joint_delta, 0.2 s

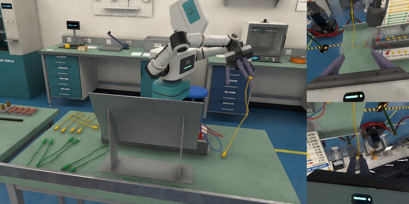R joints 134 23 -114 92 -111 102 -52, 588 -267 404, 60 -65 -45, 79 45 40, 12. L joints 106 30 -85 102 -83 51 12, 503 -74 295, 33 -69 -65, -90 -43 1, 109. Torso joints 356. Base. Camera 832 -1416 725, -51 77 -39, 83 56 3

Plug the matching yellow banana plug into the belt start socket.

R533485513446518503443488 L499501499502499499500500 T501
